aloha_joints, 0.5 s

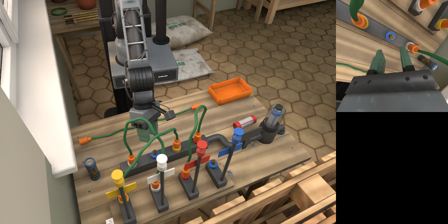R joints 2 26 110 3 22 -53, 559 -10 121, 37 1 -93, 70 -66 28, 38. Torso joints 464. Base. Camera 1049 -69 752, -66 17 -73, 23 97 1
[0.027, 0.454, 1.923, 0.046, 0.382, -0.923, 0.40, 0.464, 0.000, 0.000, 0.000]

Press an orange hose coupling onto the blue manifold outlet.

[0.092, 0.430, 2.043, -0.781, 0.565, -0.656, 0.40, 0.464, 0.000, 0.000, 0.000]
